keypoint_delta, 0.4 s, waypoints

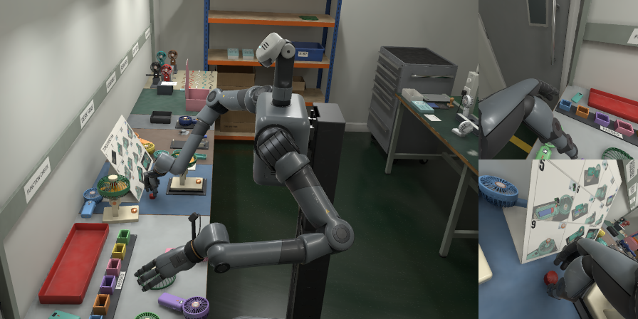R -360 1092 1848, 0 100 0, -58 0 81, 40, tips 17 19 124, 26 75 125, 6 75 125, -13 40 67. L -203 895 1069, -43 76 48, 74 -1 67, 96, tips 17 13 122, 29 -106 123, 6 -107 125, -18 -107 121. Base. Camera 1128, 2 44 90, 100 -4 0

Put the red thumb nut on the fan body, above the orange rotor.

R500519499502500497497500504t500500500i500500500m500500500r500500499 L500500500 B500500500
